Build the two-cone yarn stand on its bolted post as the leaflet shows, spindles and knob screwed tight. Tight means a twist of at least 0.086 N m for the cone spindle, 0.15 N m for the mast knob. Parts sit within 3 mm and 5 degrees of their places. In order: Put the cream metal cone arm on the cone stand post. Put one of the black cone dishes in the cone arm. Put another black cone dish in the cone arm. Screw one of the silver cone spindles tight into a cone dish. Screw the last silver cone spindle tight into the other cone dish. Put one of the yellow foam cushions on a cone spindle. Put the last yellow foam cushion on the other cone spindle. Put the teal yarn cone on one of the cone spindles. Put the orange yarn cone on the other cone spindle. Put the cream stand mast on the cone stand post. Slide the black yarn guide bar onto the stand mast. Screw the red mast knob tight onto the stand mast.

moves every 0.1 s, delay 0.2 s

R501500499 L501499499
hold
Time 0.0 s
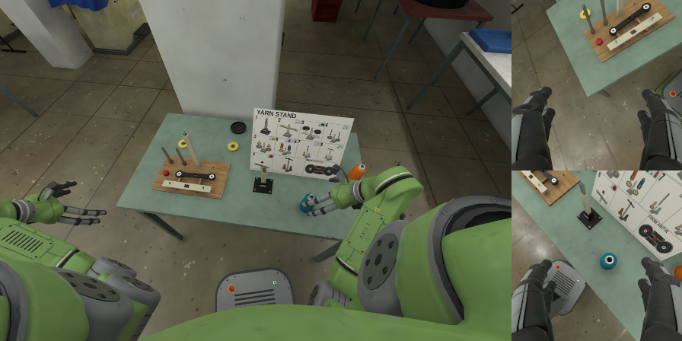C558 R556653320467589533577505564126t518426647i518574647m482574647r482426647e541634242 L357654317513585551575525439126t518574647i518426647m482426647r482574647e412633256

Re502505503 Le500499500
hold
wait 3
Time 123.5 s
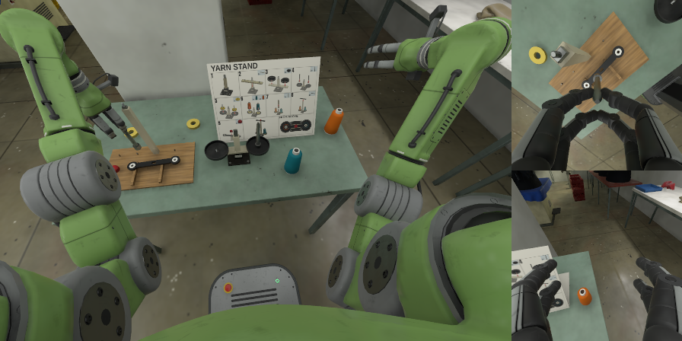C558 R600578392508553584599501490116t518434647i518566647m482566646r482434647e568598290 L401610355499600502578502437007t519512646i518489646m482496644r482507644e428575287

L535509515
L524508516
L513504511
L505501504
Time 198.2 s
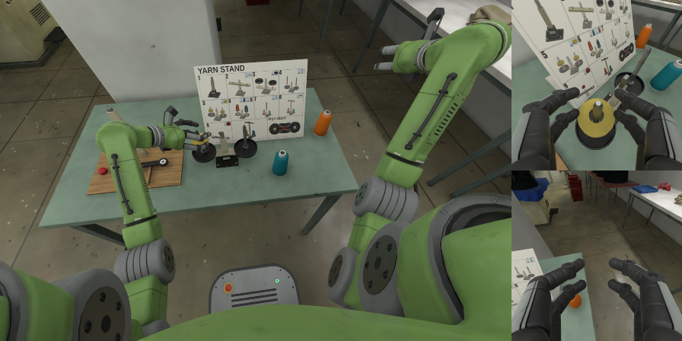C558 R599579392509553584599500489034t519476646i518526646m482525647r482475647e568600290 L452630368556559558573498431050t519532646i518467646m482466647r482535647e440620263

L499517499r500480495
L499512499
L500508499m500520496
L500507499r500480496
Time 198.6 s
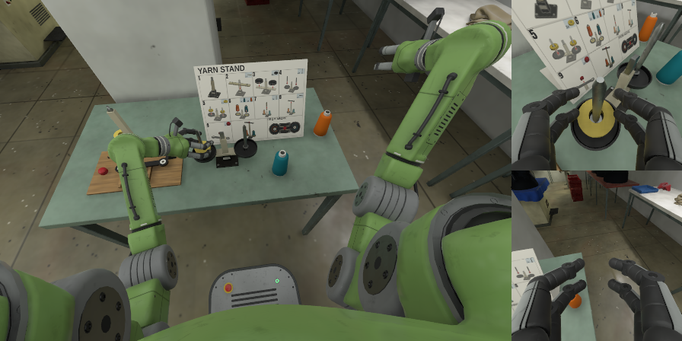C558 R599579392509553584599500489034t519476646i518526646m482525647r482475647e568600290 L452639368556559558573498431050t519532646i518467646m482466647r482534647e441623261

L500506499
L499506499r500479495
L499505499
L499503499m500521495
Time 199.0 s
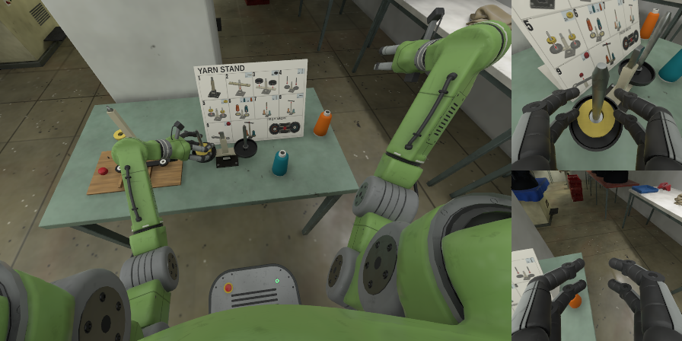C558 R599579392509553584599500489034t519476646i518526646m482525647r482475647e568600290 L453642368556559558573498431050t519532646i518467646m482466647r482534647e441624260

L500501499
hold
L500500499m500522495r500478495
hold
hold
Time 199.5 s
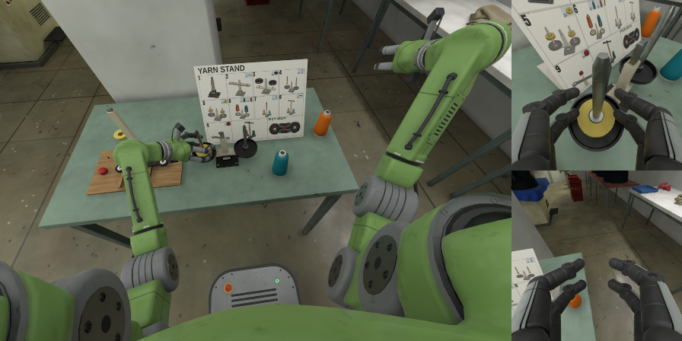C558 R599579392509553584599500489034t519476646i518526646m482525647r482475647e568600290 L453644368556559558573498431050t519532646i518467646m482466647r482534647e441625260

L499498499t500502500i500498500m500521495r500479495
L499497499t500508501i500493501m500515497r500485497
L500497499t500513500i500487500m500508498r500492498
L500497499m500505499r500495499
Lm500504499r500496499
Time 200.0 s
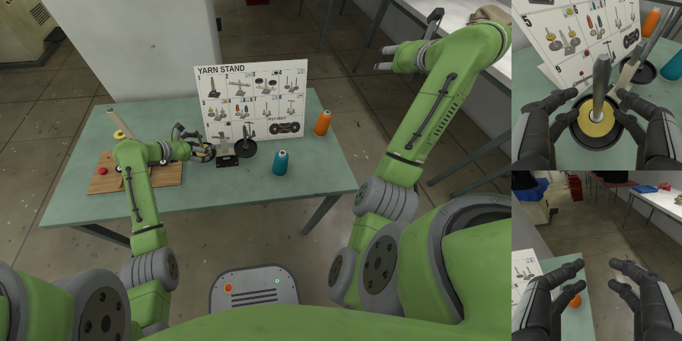C558 R599579392509553584599500489034t519476646i518526646m482525647r482475647e568600290 L452643368556559558573498431059t519538647i518463647m482465647r482534647e441625260

Lm500502499r500498499
Lm500500499r500500499
L500499499m500498500r500502500
Lm500496500r500504500
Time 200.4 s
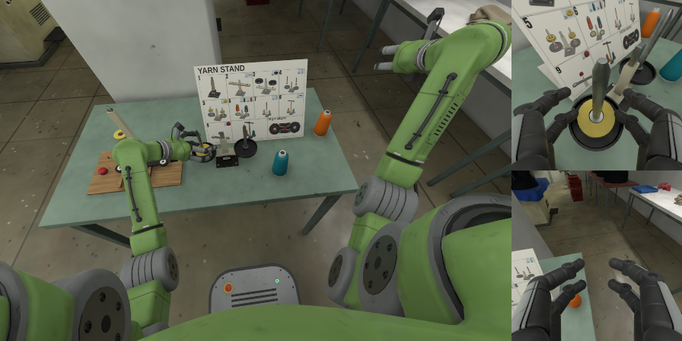C558 R599579392509553584599500489034t519476646i518526646m482525647r482475647e568600290 L452643368556559558573498431076t519546646i518454646m482464646r482536646e441624260

Lm500495500r500505500
Lm500493500r500507500
Lm500494501r500506501
Lm500495501r500505501
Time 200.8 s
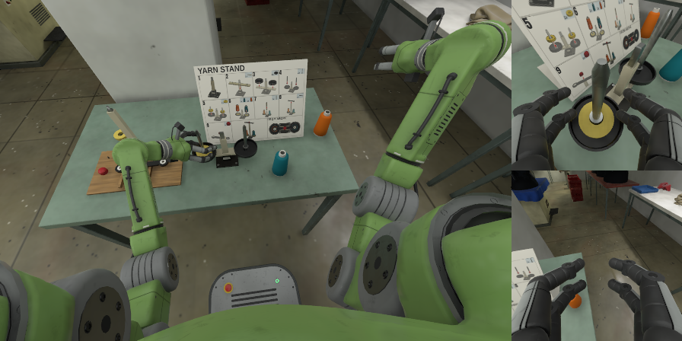C558 R599579392509553584599500489034t519476646i518526646m482525647r482475647e568600290 L453643368556559558573498431076t519546646i518454646m482460646r482540646e441624260

hold
Lr500501500
hold
L498497497
L493491493
L488484487
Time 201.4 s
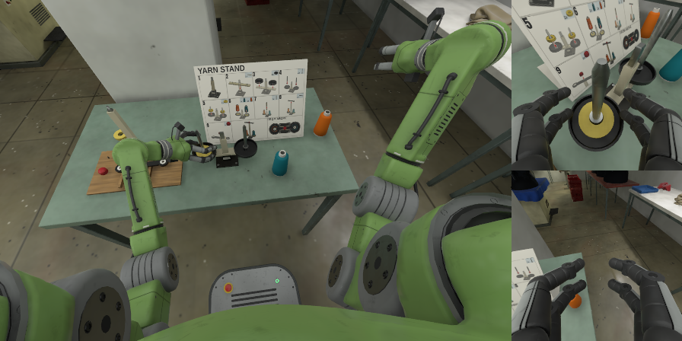C558 R599579392509553584599500489034t519476646i518526646m482525647r482475647e568600290 L452643368556559558573498431076t519546646i518454646m482454647r482546647e441624260

L482476479
L476468474
L471462471499500500500
L468458471499498500500
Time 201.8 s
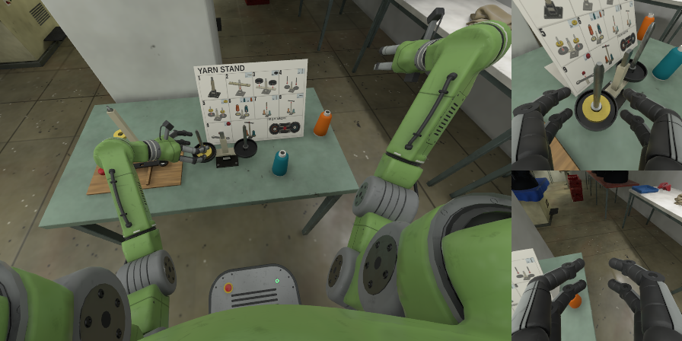C558 R599579392509553584599500489034t519476646i518526646m482525647r482475647e568600290 L446635361556559559573499432076t519546646i518454646m482454647r482546647e441623258

L466456474500496500500e490485499
L465455477500495500500e486489505
L464454481500494500500e481489509
L463455486499492500500e478489512
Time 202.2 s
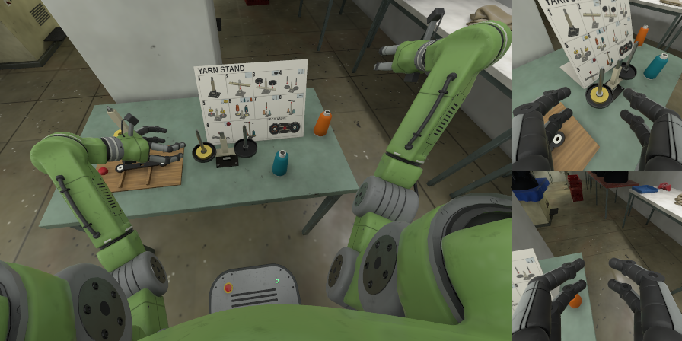C558 R599579392509553584599500489034t519476646i518526646m482525647r482475647e568600291 L432617350553559561576499435076t519546646i518454646m482454647r482546647e438617255

L462456490500489500500e476486513
L460457494500487500500e476485513
L460459498500486500500e477482513
L460463503500485500500e478482512
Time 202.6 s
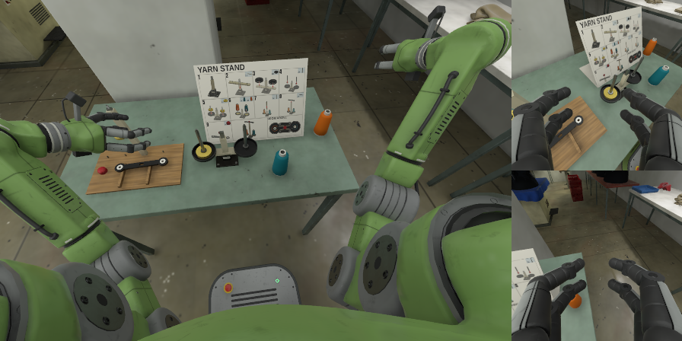C558 R599578392509553584599500489034t519476646i518526646m482525647r482475647e568599291 L416597345544559568584499447076t519546646i518454646m482454647r482546647e430611260

L459469508501483500500
L457475513501481501500
L457482518501480501500
L457492522501479501500
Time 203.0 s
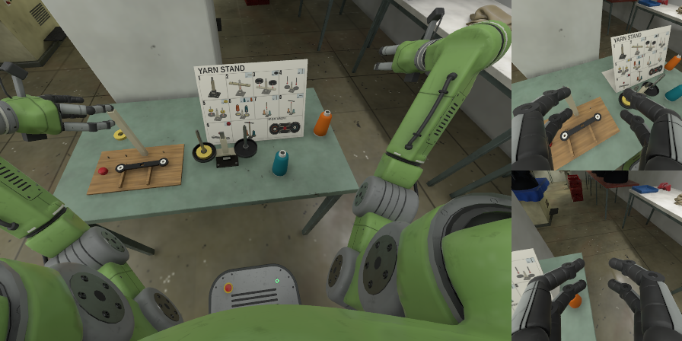C558 R599579392509553584599500489034t519476646i518526646m482525647r482475647e568600291 L395582349525559577596498471076t519546646i518454646m482454647r482546647e418602267

L459503526501479501500
L461513529501481501500
L465524531501483501500
L469533531501484501500
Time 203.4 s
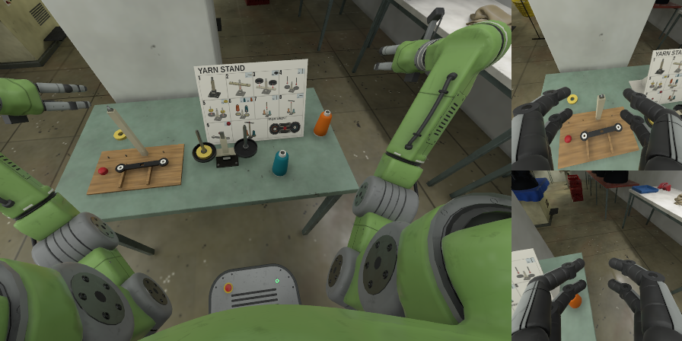C558 R599579392509553584599500489034t519476646i518526646m482525647r482475647e568600290 L379581359504559581600498496076t519546646i518454646m482454647r482546647e414601271

L472539531501486502500
L476544530502489502500
L480548529502491501500
L483551528501493501500
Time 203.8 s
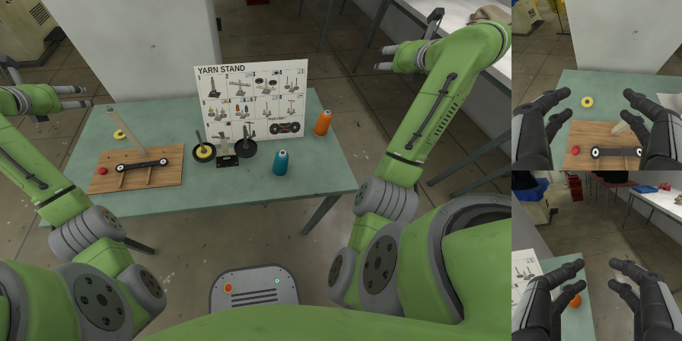C558 R599579392509553584599500489034t519476646i518526646m482525647r482475647e568600290 L365596373487559580599499516076t519546646i518454646m482454647r482546647e413606277

L485553527501495502500
L487554526501496502500
L489554525500496501500
L491551523
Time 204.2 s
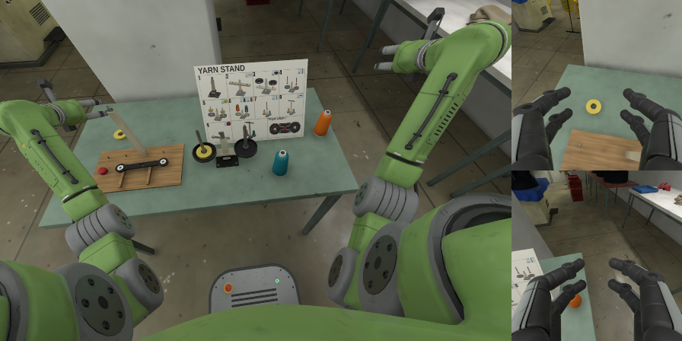C558 R599579392509553584599500489034t519476646i518526646m482525647r482475647e568600290 L356621387480558579597499526076t519546646i518454646m482454647r482546647e414613282

L493546519501499501500
L495538515501499501500
L497529511
L499519507
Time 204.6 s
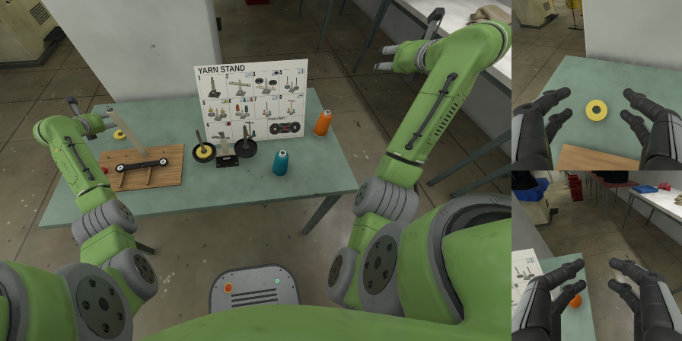C558 R599579392509553584599500489034t519476646i518526646m482525647r482475647e568600290 L353640396478558578596499528076t519546646i518454646m482454647r482546647e413615286

hold
L501502500
L501500499
hold
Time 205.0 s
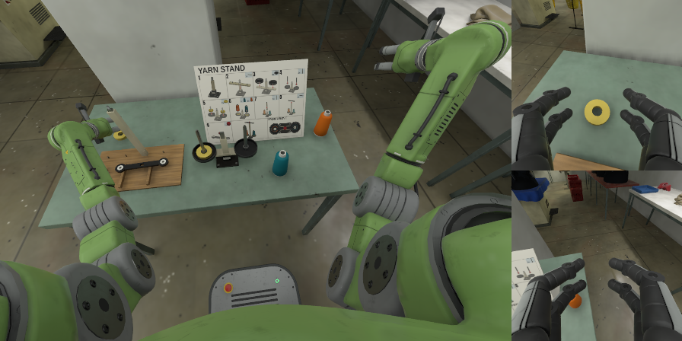C558 R599579392509553584599500489034t519476646i518526646m482525647r482475647e568600290 L352645398477558578596499528076t519546646i518454646m482454647r482546647e413615287

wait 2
L501500499
hold
L501499499
hold
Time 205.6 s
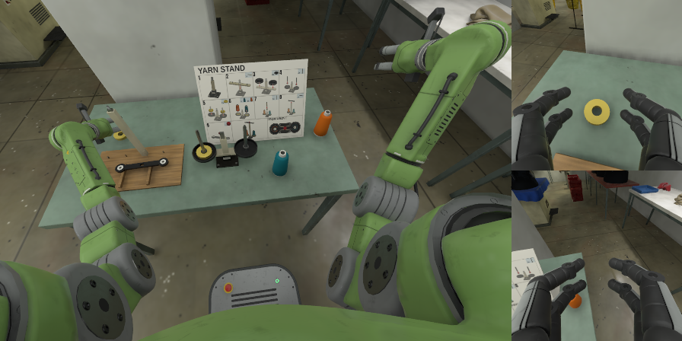C558 R599579392509553584599500489034t519476646i518526646m482525647r482475647e568600290 L352645398477558579596499528076t519546646i518454646m482454647r482546647e413615287

hold
L500505502
L499512505
L499518507
L498520509
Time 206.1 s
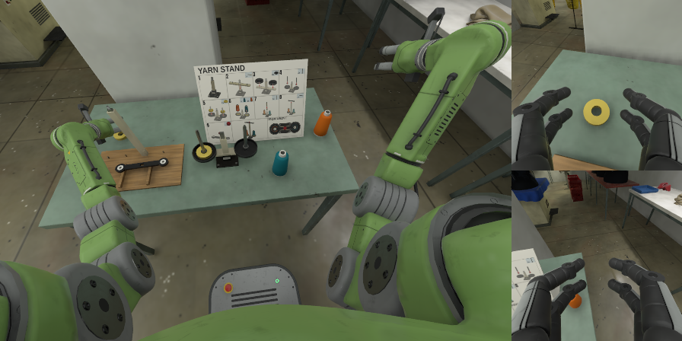C558 R599579392509553584599500489034t519476646i518526646m482525647r482475647e568600290 L352647399477558578596499528076t519546646i518454646m482454647r482546647e413615287

L498520508500499501500
L498517507
L499513505
L499507503
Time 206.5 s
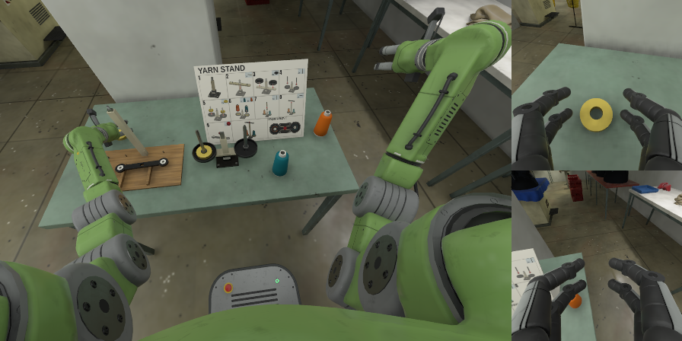C558 R599579392509553584599500489034t519476646i518526646m482525647r482475647e568600290 L351657403476558578596500529076t519546646i518454646m482454647r482546647e411613291

L500503500
L500500499
hold
hold
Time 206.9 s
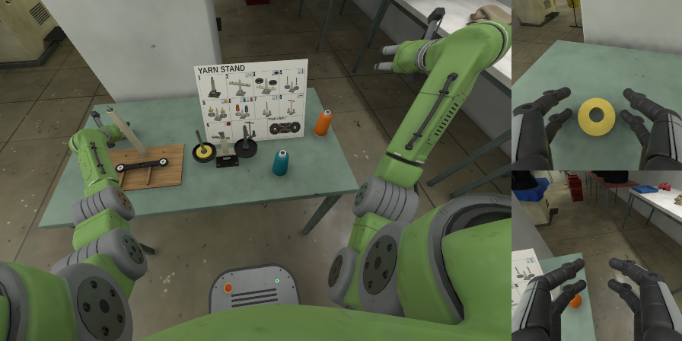C558 R599579392509553584599500489034t519476646i518526646m482525647r482475647e568600290 L351659404476558578596500529076t519546646i518454646m482454647r482546647e410612293

Lt500497501i500503501m500502500r500498500
Lt500491501i500509501m500508500r500492500
Lt500488500i500512500m500511500r500488500
Lt500488500i500512500m500512500r500488500
Lt500498499i500503499m500504499r500497499
